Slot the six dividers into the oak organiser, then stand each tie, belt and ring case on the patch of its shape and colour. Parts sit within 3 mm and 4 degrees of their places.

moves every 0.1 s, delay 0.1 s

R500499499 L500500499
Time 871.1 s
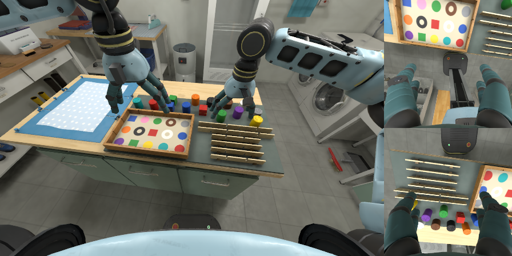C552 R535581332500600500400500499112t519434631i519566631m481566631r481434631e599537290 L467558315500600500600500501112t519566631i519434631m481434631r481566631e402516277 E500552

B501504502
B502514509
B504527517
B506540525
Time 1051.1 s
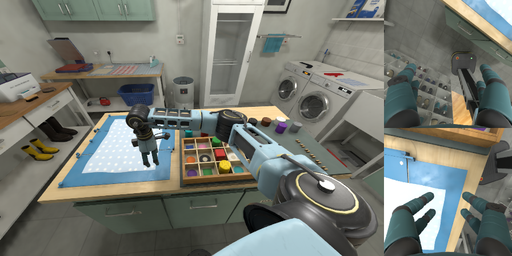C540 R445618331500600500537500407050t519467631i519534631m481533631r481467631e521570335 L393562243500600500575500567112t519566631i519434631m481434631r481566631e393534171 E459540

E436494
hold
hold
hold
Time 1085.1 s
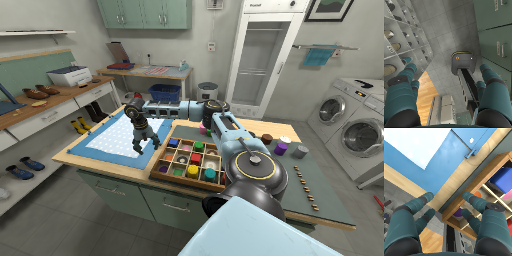C538 R449618360500600500591500542051t518466631i519534631m481534631r481466631e526564349 L393562212500600500553500585112t519566631i519434631m481434631r481566631e413535143 E443538

R562501524500513500500
R569501527500514500500
R574501529500514500500
R577501530500513500500
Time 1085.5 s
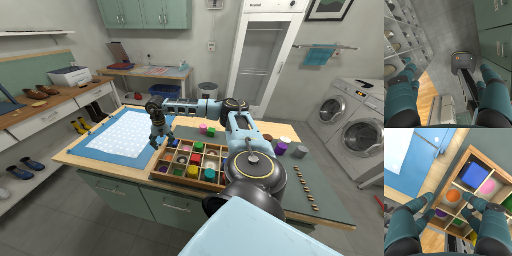C538 R469619369499600500596501529052t518466631i519534631m481534631r481466631e543561348 L393562212500600500553500585112t519566631i519434631m481434631r481566631e413535143 E443538

R578502529500513499500
R578502529500513499500
R578503530500513499500
R578503530500512499500
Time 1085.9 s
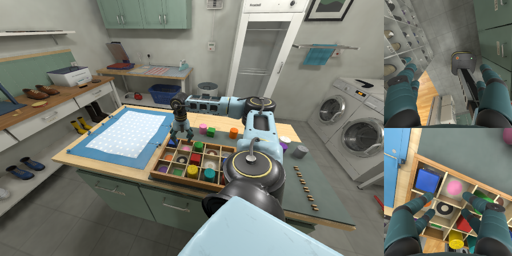C538 R492620378499600500599501515052t518466631i519534631m481534631r481466631e560557342 L393562212500600500553500585112t519566631i519434631m481434631r481566631e413535143 E443538

R578503530500512499500
R578503529500512500500
R578502529500512500500e527494480
R578502529500512500500e521496483
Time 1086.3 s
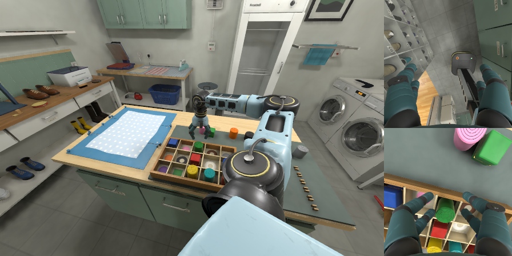C538 R517621388499600500600501503052t518466631i519534631m481534631r481466631e571553335 L393562212500600500553500585112t519566631i519434631m481434631r481566631e413535143 E443538

R578502530500512499500
R578502530501511499500
R576502529501511499500
R574502528501511499500
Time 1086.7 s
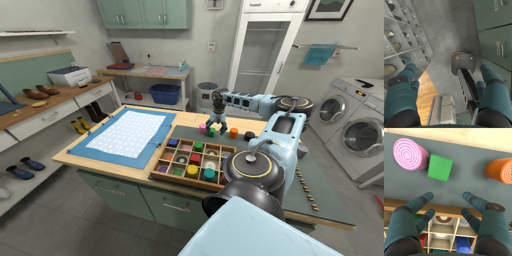C538 R540622398499600500600501490052t518466631i519534631m481534631r481466631e575552331 L393562212500600500553500585112t519566631i519434631m481434631r481566631e412535143 E443538

R568501525501510499500
R560501522501508499500
R548502518501506499500
R537502514
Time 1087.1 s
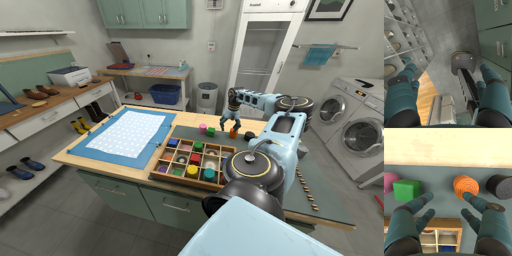C538 R560623406499600500598501480052t518466631i519534631m481534631r481466631e574553332 L393562212500600500553500585112t519566631i519434631m481434631r481566631e412535143 E443538

R524502509
hold
hold
hold
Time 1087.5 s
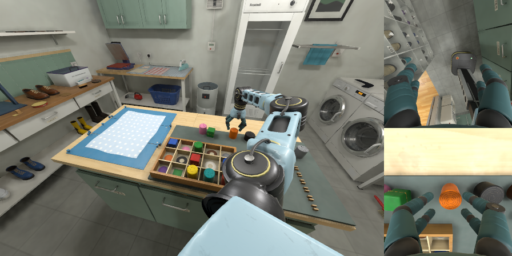C538 R566623408500600500598500479052t518466631i519534631m481534631r481466631e573553333 L393562212500600500553500585112t519566631i519434631m481434631r481566631e412535143 E443538

hold
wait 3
R499499498
hold
hold
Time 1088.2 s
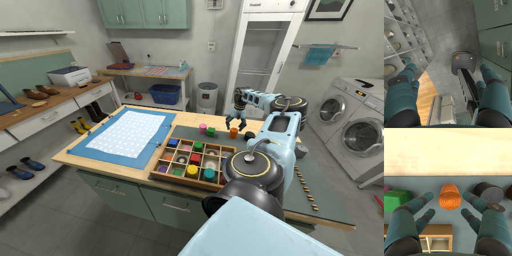C538 R566623408500600500598500479052t518466631i519534631m481534631r481466631e573553333 L393562212500600500553500585112t519566631i519434631m481434631r481566631e412535143 E443538

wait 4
R503506498
R505512498
R505516498
R503515498
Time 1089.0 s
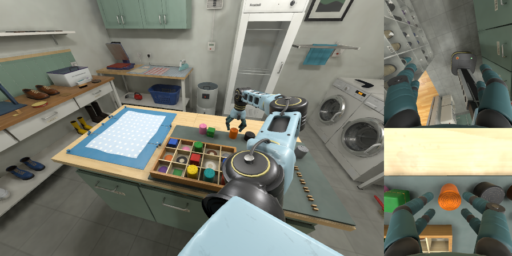C538 R567626408500600500598500479052t518466631i519534631m481534631r481466631e573554334 L393562212500600500553500585112t519566631i519434631m481434631r481566631e412535144 E443538

R501510498
R500505498500501500500
hold
hold
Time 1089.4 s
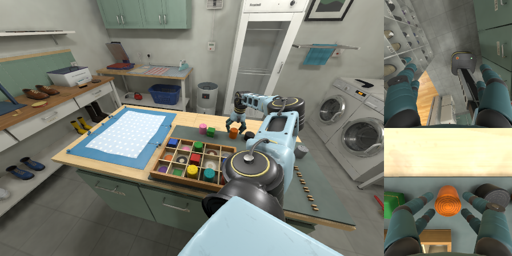C538 R567629408500600500598500479052t518466631i519534631m481534631r481466631e572554334 L393562212500600500553500585112t519566631i519434631m481434631r481566631e412535143 E443538

hold
Rt500505500i500494500m500494500r500506500
Ri500490500m500490500r500510500
Rt500505500i500494500m500495500r500505500
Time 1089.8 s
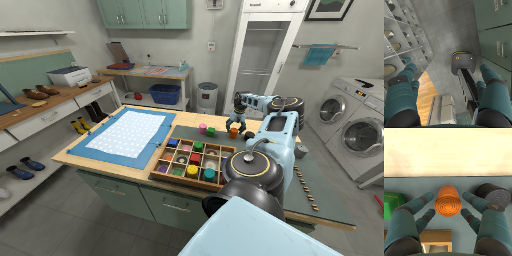C538 R567629408500600500598500478045t518469631i519530631m481530631r481470631e572554334 L393562212500600500553500585112t519566631i519434631m481434631r481566631e412535143 E443538

Rt500505500i500495500m500495500r500505500
Rt500505500i500496500m500496500r500504500
Rt500502499i500496499m500496499r500504499
Rt500510497i500483495m500483495r500517495
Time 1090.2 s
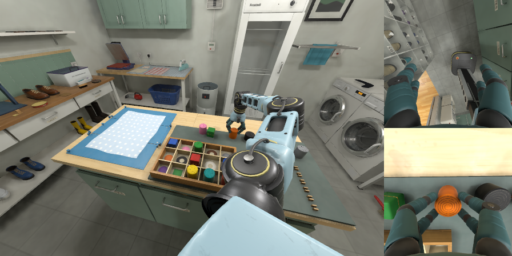C538 R567629408500600500598500478033t518475630i519524631m481525631r481475631e572554334 L393562212500600500553500585112t519566631i519434631m481434631r481566631e412535143 E443538

Rt500514496i500477492m500477492r500524492
R500498499t500514496i500478492m500477492r500524492
R500490499r500523492
R500481499t500511497i500481494m500480494r500521493
R496469497t500510497i500482494m500482494r500519493e507497494
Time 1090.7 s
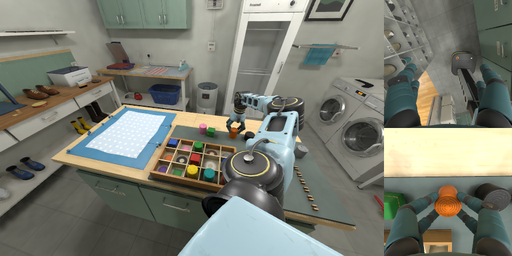C538 R567628408500600500598500478030t519476630i519523630m481523630r481476631e572554333 L393562212500600500553500585112t519566631i519434631m481434631r481566631e412535143 E443538

R489460493t500509498i500484495m500483495r500518495e510496491
R473458486m500484495r500517495
R457460478m500483495
R440469471m500484495r500518494
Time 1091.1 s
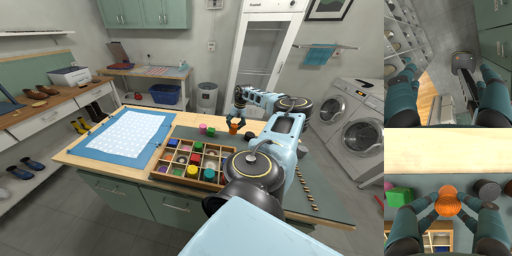C538 R562617406500600500598500478031t519476630i519523630m481523631r481476631e576552330 L393562212500600500553500585112t519566631i519434631m481434631r481566631e412535143 E443538

R429478466i500485495m500485495r500517494
R423487463
R420493461t500508498i500486496m500486496r500516495
R419497461e491506510
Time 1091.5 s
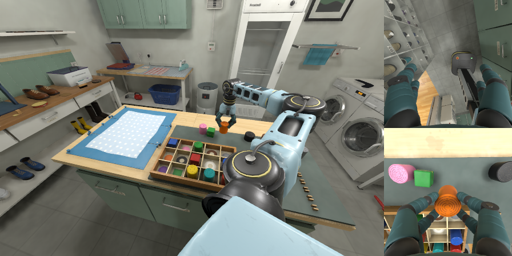C538 R541610396501600501598499478031t519476630i519523630m481523631r481476631e577550329 L393562212500600500553500585112t519566631i519434631m481434631r481566631e412535144 E443538

R419499460
R418500460t499507498r500515495
R418500461
R418500461
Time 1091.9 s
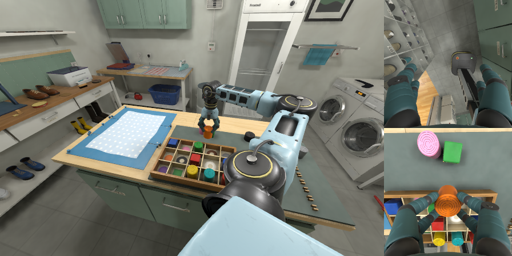C538 R516610385501600501598499478031t519476630i519523630m481523631r481476631e572553334 L393562212500600500553500585112t519566631i519434631m481434631r481566631e412535143 E443538

R419500461499499501500
R420501461t500508498r500516495
R423503462i500485496m500485495r500517495
R429506465
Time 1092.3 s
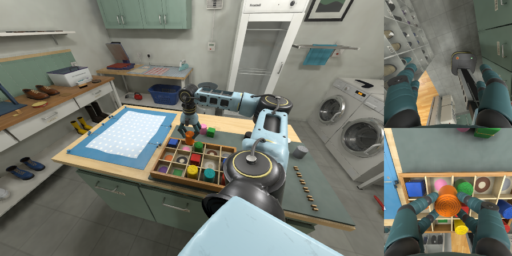C538 R491610373501600500598499479031t519476630i519523630m481523631r481476631e559557343 L393562212500600500553500585112t519566631i519434631m481434631r481566631e413535143 E443538

R438510469
R452515476
R466518482
R481514489
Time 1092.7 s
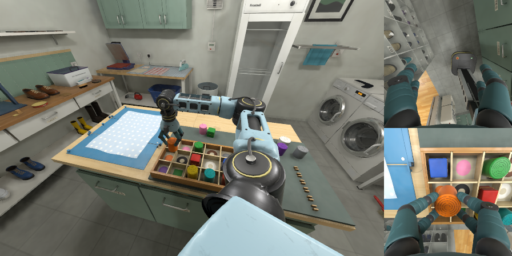C538 R472614364501600500598499479031t519476630i519523631m481523631r481476631e546561347 L393563212500600500553500585112t519566631i519434631m481434631r481566631e413535143 E443538

R491508494
Ri500486496m500486496r500516495
hold
hold
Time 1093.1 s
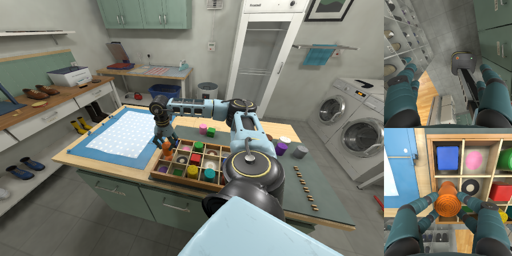C538 R469617362500600500598500479031t519476630i519523631m481523631r481476631e544562348 L393562212500600500553500585112t519566631i519434631m481434631r481566631e413535143 E443538

hold
hold
hold
R502499500
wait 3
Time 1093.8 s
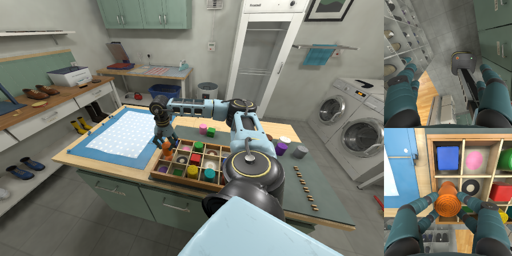C538 R469617362500600500598500479031t519476630i519523631m481523631r481476631e544562348 L393562212500600500553500585112t519566631i519434631m481434631r481566631e413535143 E443538

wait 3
R500506499
R500512499
R501519499
R501522499
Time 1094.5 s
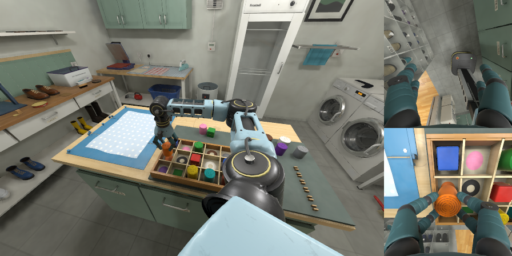C538 R469619362500600500598500479031t519476630i519523631m481523631r481476631e544563348 L393562212500600500553500585112t519566631i519434631m481434631r481566631e413535143 E443538

R501522498
R501519498
R501516499
R501512499
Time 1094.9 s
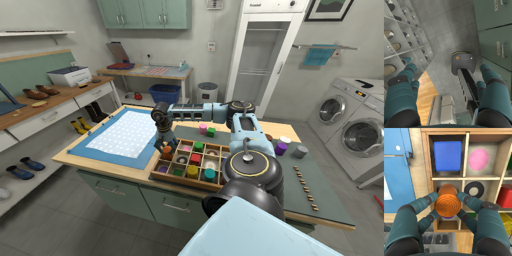C538 R469626362500600500598500479031t519476630i519523631m481523631r481476631e544564348 L393562212500600500553500585112t519566631i519434631m481434631r481566631e413535143 E443538

R500508499
hold
R501501499
hold
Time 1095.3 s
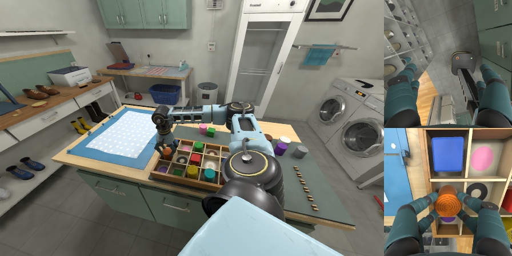C538 R469628362500600500598500479031t519476630i519523631m481523631r481476631e544565348 L393563212500600500553500585112t519566631i519434631m481434631r481566631e413535143 E443538

hold
Rt500504499i500493498m500493498r500508498
Rt500499500i500501500m500501500r500501500
R501500499t500498500i500502500m500502500r500498500
Rt500496500i500504500m500504500r500496500
Rt500491500i500509500m500509500r500491500
Rt500490500i500511500m500510500r500490500
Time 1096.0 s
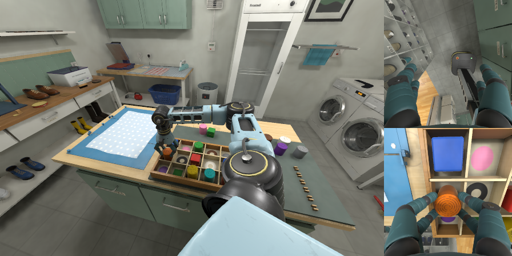C538 R469629362500600500598500479040t519471630i519527631m481528631r481472631e544565348 L393562212500600500553500585112t519566631i519434631m481434631r481566631e413535143 E443538

Rt500494500i500507500m500507500r500494500
Rm500503500
R501494499t500501501
R501486500
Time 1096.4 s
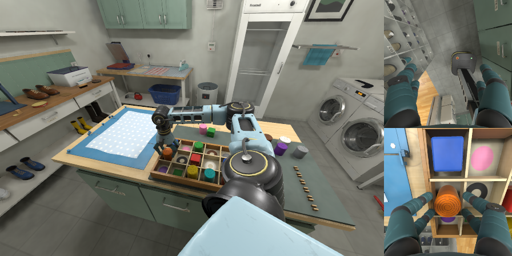C538 R469628362500600500598500479052t519465630i519534631m481534631r481466631e544565348 L393562212500600500553500585112t519566631i519434631m481434631r481566631e413535143 E443538

R506475500500501500500
R514466500500502500500
R529462501500505500500
R547464503500507500500
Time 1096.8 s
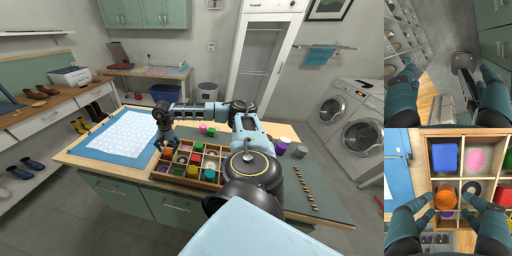C538 R472620362500600500597500477052t519466631i519534631m481534631r481466631e548562347 L393563212500600500553500585112t519566631i519434631m481434631r481566631e413535143 E443538

R564471504500508500500
R575480505500509500500
R582488505500509500500e563478462
R584494505500509499500
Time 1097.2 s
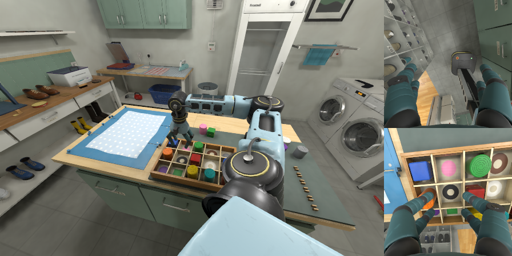C538 R493612364499600501595501468052t519466631i519534631m481534631r481466631e565554339 L393562212500600500553500585112t519566631i519434631m481434631r481566631e413535143 E443538

R586497505499509499500
R586499505499509499500
R587499505499509499500e543483446
R586499505500509499500e536486447
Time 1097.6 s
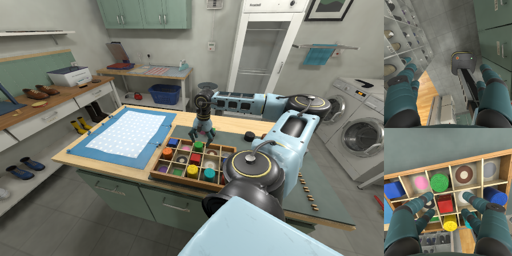C538 R519611366500600500591500459052t519466631i519534631m481534631r481466631e582548323 L393562212500600500553500585112t519566631i519434631m481434631r481566631e413535144 E443538

R586499505500508500500e529490450
R586500505500508499500e524494453
R586500505500508499500
R586500505500508499500
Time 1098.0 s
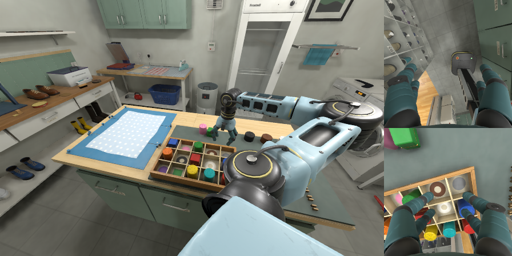C538 R545611369499600500587501452052t519466631i519534631m481534631r481466631e591546308 L393562212500600500553500585112t519566631i519434631m481434631r481566631e412535144 E443538

R586499505500508499500
R586499505500508499500e508499473
R586499505500508499500e506503480
R586500505500508499500
